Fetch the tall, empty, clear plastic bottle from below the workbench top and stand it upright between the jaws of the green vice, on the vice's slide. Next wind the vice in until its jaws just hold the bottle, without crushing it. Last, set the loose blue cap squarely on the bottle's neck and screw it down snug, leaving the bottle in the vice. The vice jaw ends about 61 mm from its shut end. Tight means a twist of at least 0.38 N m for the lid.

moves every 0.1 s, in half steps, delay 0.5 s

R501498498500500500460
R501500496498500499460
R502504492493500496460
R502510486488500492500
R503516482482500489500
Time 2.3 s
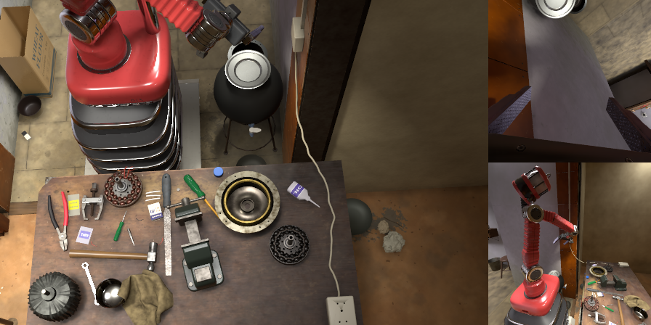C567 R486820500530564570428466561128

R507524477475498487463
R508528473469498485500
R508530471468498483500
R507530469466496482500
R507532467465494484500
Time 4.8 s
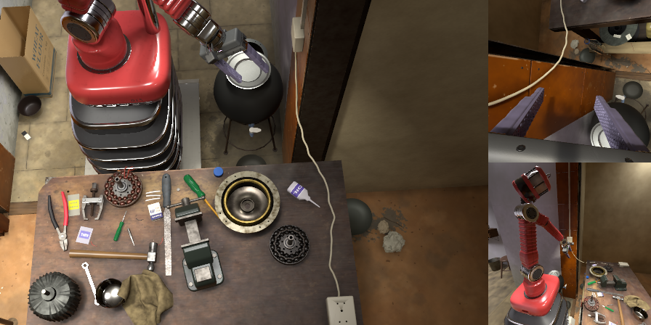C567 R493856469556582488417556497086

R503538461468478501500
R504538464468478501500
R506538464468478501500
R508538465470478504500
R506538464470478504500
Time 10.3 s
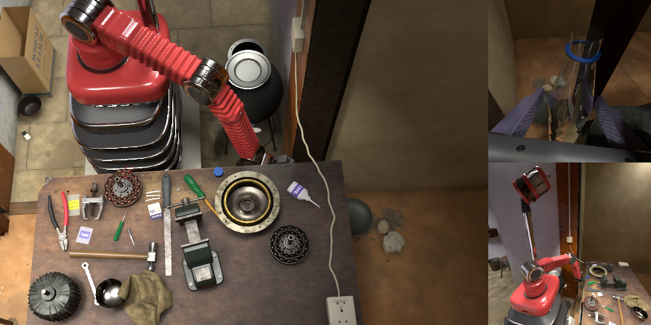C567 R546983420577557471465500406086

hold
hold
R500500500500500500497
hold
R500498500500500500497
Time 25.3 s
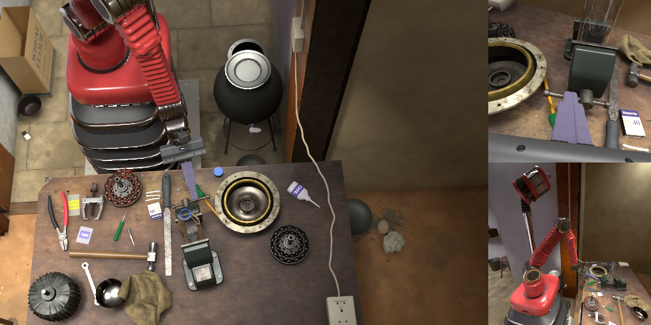C567 R448894387520560423403499475000

R464518457
R487506457
R496496463500500500500
R494484471
R489474474
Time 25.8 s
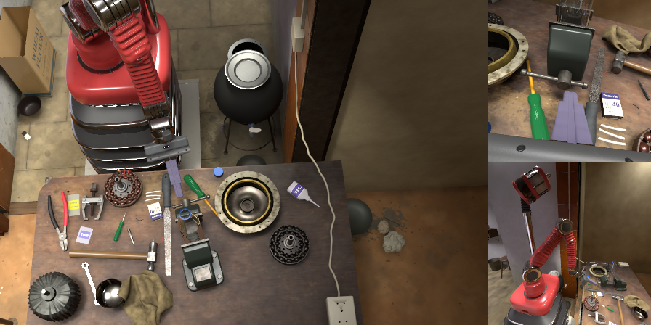C567 R434899388520560423403499474000

R490464478
R493458481
R508452492
R528448497
R546454505
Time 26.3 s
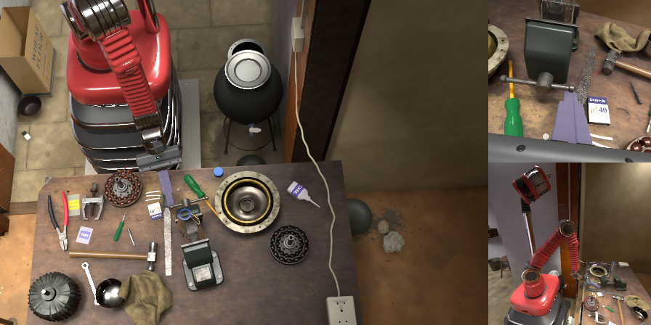C567 R430900382520561424403499474000

R558466508
R570486511
R579506514
R568528511
R550536508
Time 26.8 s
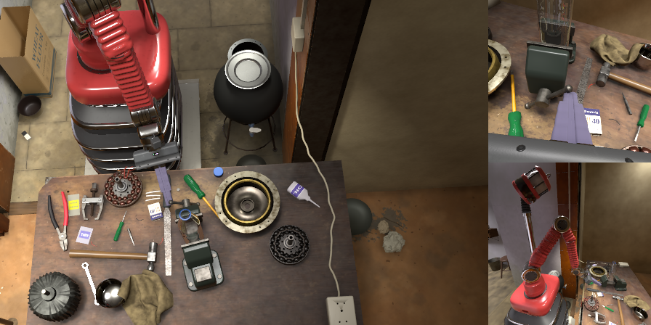C567 R431889381520561423403499475000

R534534503
R520530502
R506518510
R496508522
R475504528
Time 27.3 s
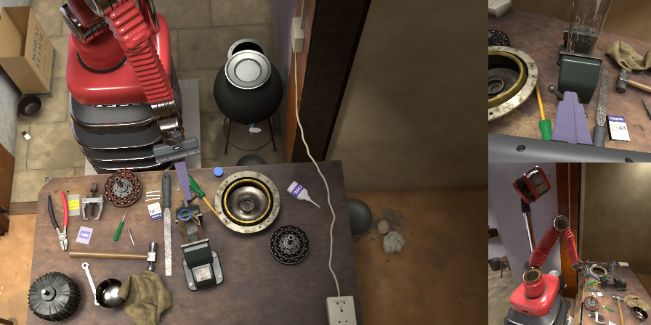C567 R445889384519560422403499475000

R456504523
R436518505
R430528484
R443528467
R466516457
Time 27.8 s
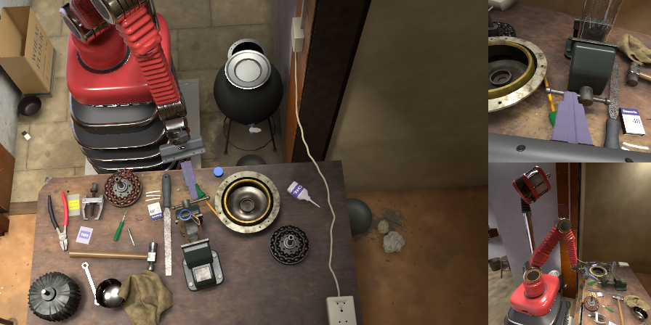C567 R447894387520560423403499474000

R485506456
R494496463
R494488471
R489476472
R490464476
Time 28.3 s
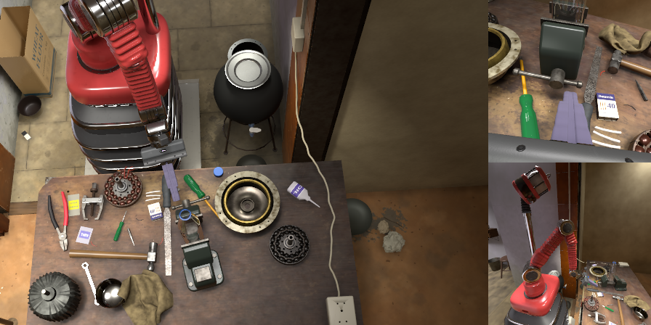C567 R433900385520560423403500474000

R495458482
R509450490
R526448495
R547454503
R560466507
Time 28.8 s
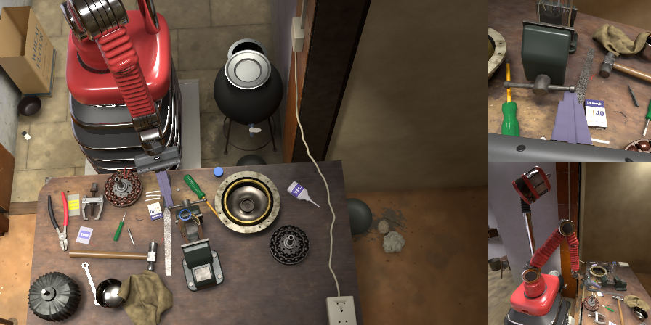C567 R429898380520561423403499474000

R570482509
R580504512
R568526511
R550536506
R532536503
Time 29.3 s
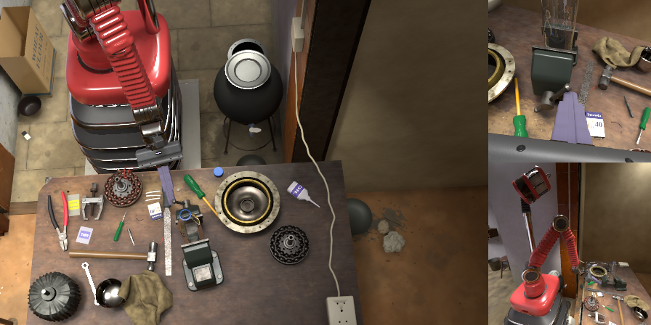C567 R433887380519561423403499475000

R520532502
R506518510
R494508521
R475504528
R456504523
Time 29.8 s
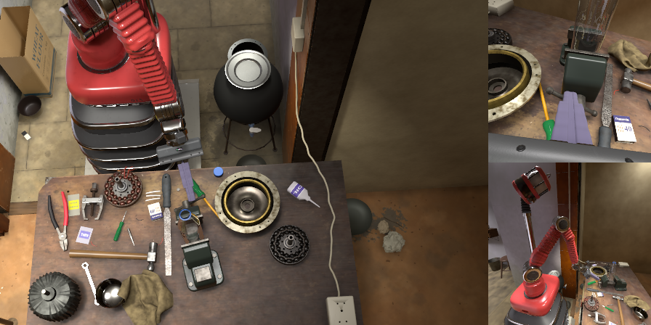C567 R447891384519560422403499475000

R436516505
R431528487
R452522486
hold
R499500498
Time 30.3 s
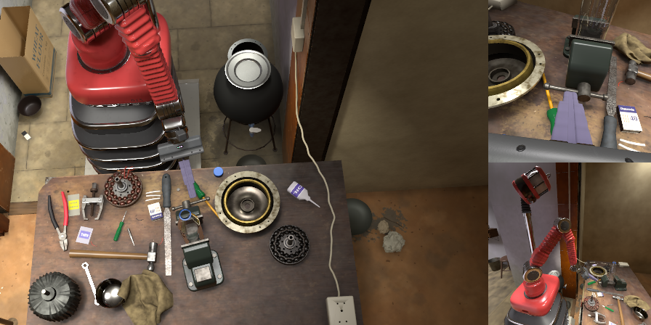C567 R445895388520560423403499474000

R501500498
hold
hold
R491504479
R484510460
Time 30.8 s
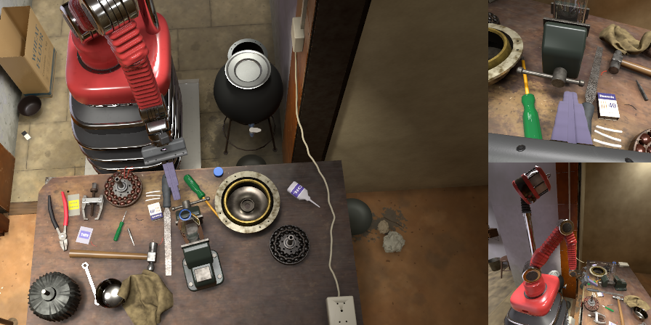C567 R434899387520560423403500474000

R486506454
R494496463
R493486473
R489476474
R486466482
R491458487
